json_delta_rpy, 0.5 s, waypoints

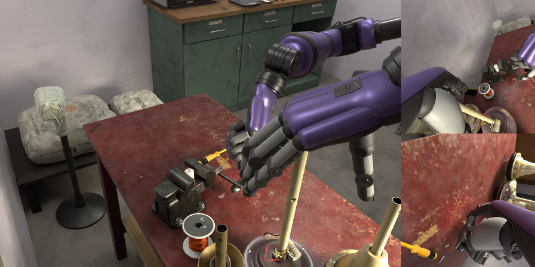R 872 133 91, 78 21 -58, -51 75 -41, 0, tips 57 136 165, 52 193 212, 9 71 112, -17 66 103, -38 66 95. L 646 458 310, 0 0 -100, -100 0 0, 168, tips 26 19 216, 37 -183 218, 7 -183 219, -22 -184 213, -49 -181 180. Camera 719 992 746, 20 -81 -55, -97 -25 1

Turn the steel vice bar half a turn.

{"right": {"position": {"x": 13.9, "y": -3.5, "z": 80.3}, "rotation": {"roll": 0.4, "pitch": 0.2, "yaw": -0.3}, "thumb": {"thumb_x": -0.2, "thumb_y": -0.3, "thumb_z": -0.1}, "index": {"index_x": -4.3, "index_y": -1.2, "index_z": 0.2}, "middle": {"middle_x": 0.0, "middle_y": 0.0, "middle_z": -0.1}, "ring": {"ring_x": -0.1, "ring_y": 0.1, "ring_z": -0.4}, "little": {"little_x": -0.3, "little_y": -0.5, "little_z": -0.5}}, "left": {"position": {"x": -0.3, "y": 0.1, "z": 0.3}, "rotation": {"roll": -0.1, "pitch": -0.1, "yaw": 0.0}}}
